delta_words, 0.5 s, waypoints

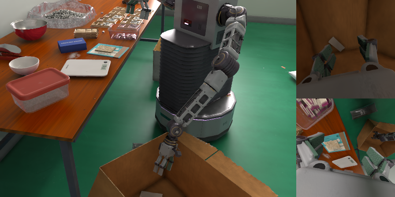R -57 442 1504, -23 95 -19, 64 0 -77, 112. L 90 1094 1029, -23 93 -30, -57 -38 -73, 75. Camera 1359, 1 54 84, 100 -1 0

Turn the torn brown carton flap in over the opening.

R right 0 tipaway 0 L right 57 up 161 away 56 tipnear 3 tipleft 1
